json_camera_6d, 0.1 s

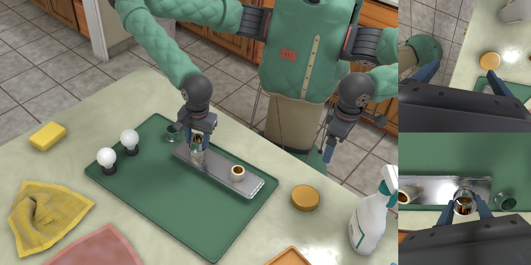R -5 29 1261, 0 70 71, -91 -29 29, 47. L 392 39 1159, 0 70 71, -61 56 -56, 110. Camera 1004, 0 -70 -71
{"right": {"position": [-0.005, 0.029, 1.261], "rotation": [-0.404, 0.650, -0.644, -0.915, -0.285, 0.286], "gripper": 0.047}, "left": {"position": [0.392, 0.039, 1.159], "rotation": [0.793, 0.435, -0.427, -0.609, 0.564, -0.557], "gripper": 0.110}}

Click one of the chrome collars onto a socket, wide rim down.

{"right": {"position": [-0.006, 0.040, 1.272], "rotation": [-0.404, 0.649, -0.645, -0.915, -0.284, 0.287], "gripper": 0.030}, "left": {"position": [0.392, 0.039, 1.159], "rotation": [0.793, 0.435, -0.427, -0.609, 0.564, -0.557], "gripper": 0.110}}
